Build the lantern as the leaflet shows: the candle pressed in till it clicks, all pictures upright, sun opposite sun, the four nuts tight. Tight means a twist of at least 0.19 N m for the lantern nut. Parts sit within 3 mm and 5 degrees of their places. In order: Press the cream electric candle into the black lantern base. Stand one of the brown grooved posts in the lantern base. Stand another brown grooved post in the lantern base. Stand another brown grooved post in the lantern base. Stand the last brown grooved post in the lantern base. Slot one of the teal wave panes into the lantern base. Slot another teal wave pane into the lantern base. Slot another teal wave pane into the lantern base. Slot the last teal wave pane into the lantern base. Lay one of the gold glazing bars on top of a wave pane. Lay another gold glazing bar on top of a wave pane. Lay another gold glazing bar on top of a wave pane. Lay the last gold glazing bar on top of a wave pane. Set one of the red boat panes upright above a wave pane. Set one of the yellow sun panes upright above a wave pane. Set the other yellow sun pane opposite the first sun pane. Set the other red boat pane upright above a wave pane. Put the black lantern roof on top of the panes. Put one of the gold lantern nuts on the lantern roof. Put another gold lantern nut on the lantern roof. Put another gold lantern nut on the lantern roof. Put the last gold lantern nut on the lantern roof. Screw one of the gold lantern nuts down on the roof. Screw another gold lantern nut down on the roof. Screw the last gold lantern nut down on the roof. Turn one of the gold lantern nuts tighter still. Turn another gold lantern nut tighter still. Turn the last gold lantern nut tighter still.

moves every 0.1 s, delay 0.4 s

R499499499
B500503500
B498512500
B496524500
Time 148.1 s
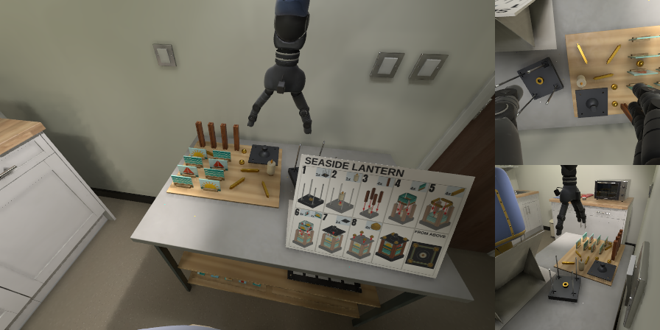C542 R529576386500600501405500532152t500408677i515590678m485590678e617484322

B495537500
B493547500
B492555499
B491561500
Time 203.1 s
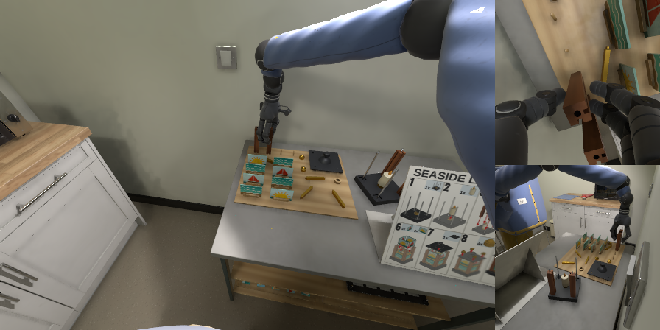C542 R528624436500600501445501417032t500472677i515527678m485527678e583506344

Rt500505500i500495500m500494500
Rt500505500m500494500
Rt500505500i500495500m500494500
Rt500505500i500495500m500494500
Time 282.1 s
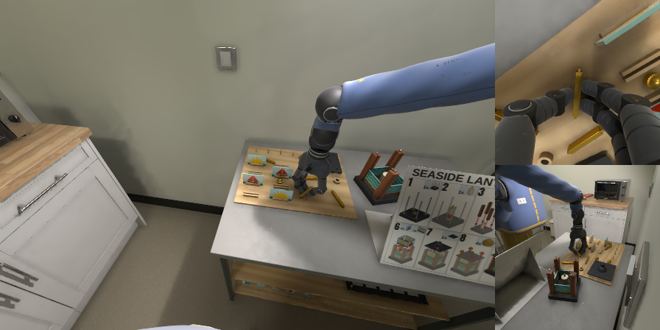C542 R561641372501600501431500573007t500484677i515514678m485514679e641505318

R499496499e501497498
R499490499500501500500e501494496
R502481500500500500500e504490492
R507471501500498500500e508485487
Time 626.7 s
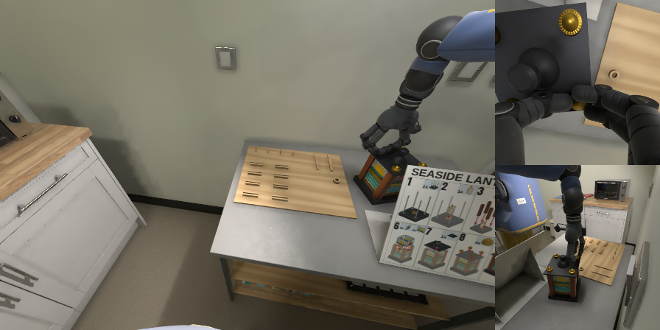C542 R623606387500600502400499503006t500482657i515502655m485520662e664497288

R498488500t500495501i500519504m500503499e495491500
R499487498i500514504m500500499
R500491498m500498499
hold
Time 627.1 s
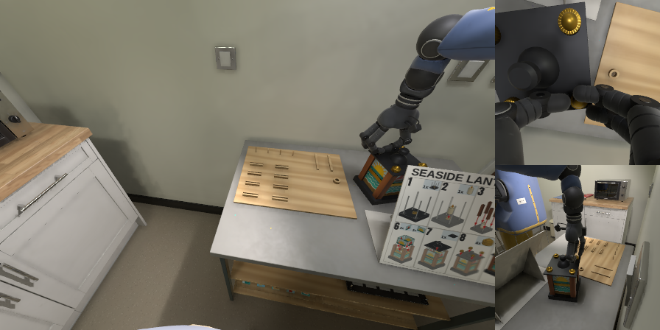C542 R622604388500600502400500503015t500478657i515507655m485524661e662492288

R499498500i500501501
hold
R498497499t500497500i500505500m500503500
R499492499t500490502i500513504m500512504
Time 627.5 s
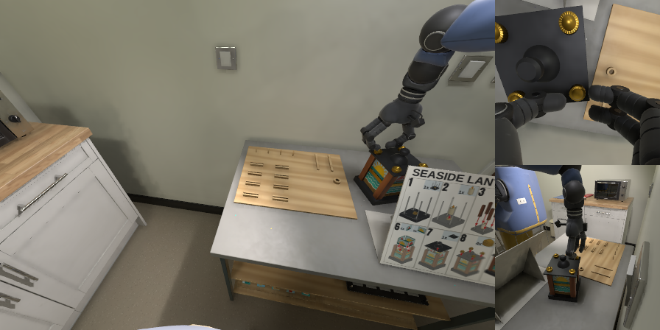C542 R623601388500600502400500503028t500473658i515523659m485526660e662490287

R499484499t500487508i500516509m500515509
R497470498t500489508
R492459496e487473493
R483454490t500497502e481462490
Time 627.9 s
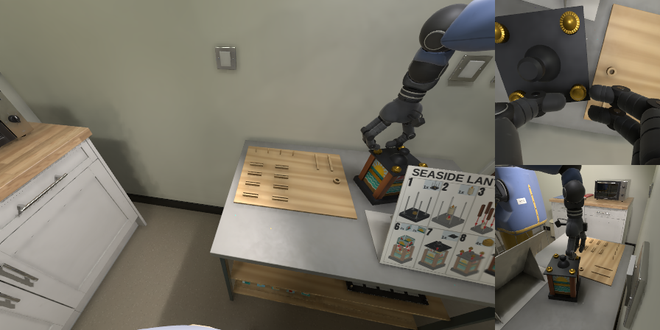C542 R622600387500600501400500503032t500472658i515526660m485527660e661489286

R473454484t500499501e483466489
R469458481t500499501e489476490
R470463481t500501499e485473488
R476473485t500500499e483473490
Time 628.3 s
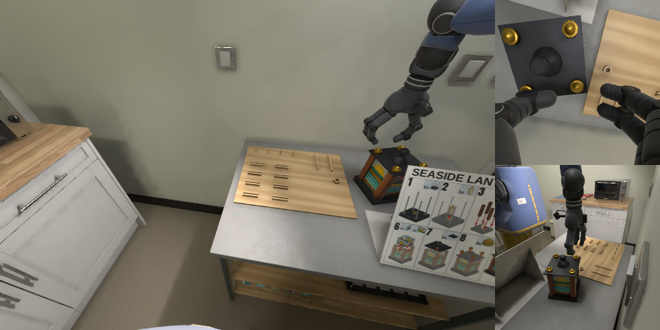C542 R621587386500600502400499504059t500459667i515541669m485541669e657479282

R483481490
R491490495t500499500
hold
R499499499t500500501
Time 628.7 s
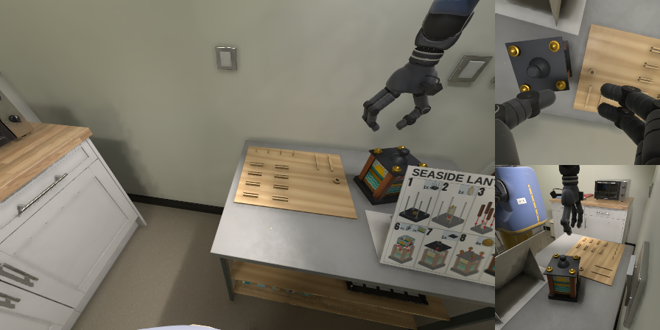C542 R608570379500600502400500503059t500459667i515541669m485541669e651466277

hold
hold
hold
R498499499
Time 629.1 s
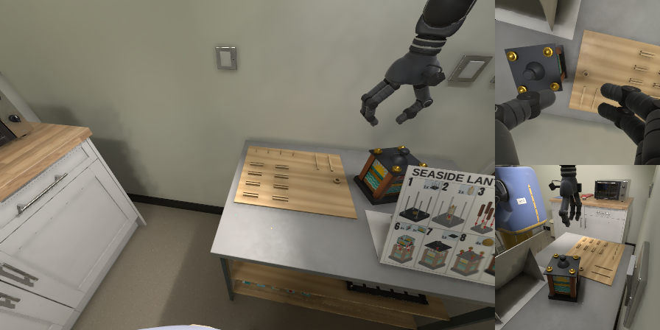C542 R606568377500600502400500503060t500458667i515541669m485541669e650464276

R498499499
R498499499
hold
hold
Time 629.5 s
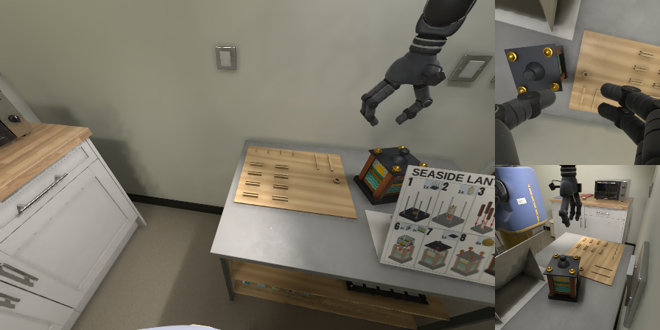C542 R606568377500600502400500503060t500458668i515541669m485541669e650464276

hold
hold
hold
hold
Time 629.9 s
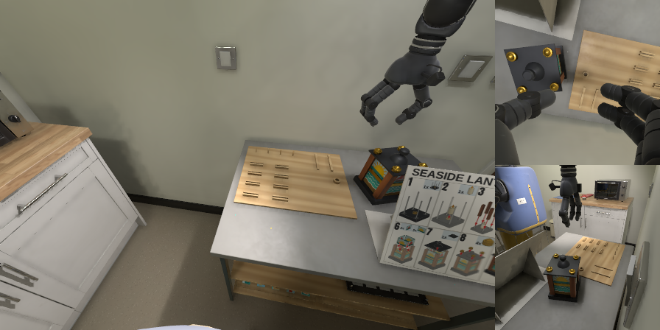C542 R606568377500600502400500503060t500458668i515541669m485541669e650464276

hold
hold
hold
hold
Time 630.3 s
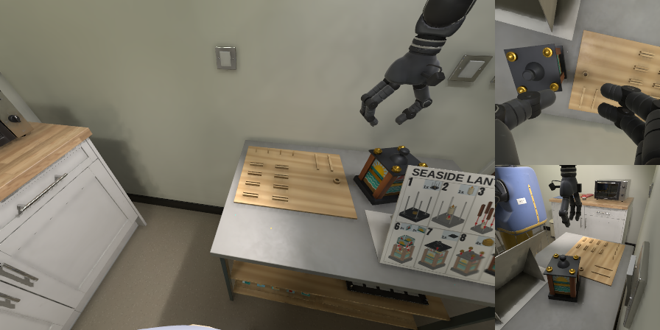C542 R606568377500600502400500503060t500458668i515541669m485541669e650464276

done
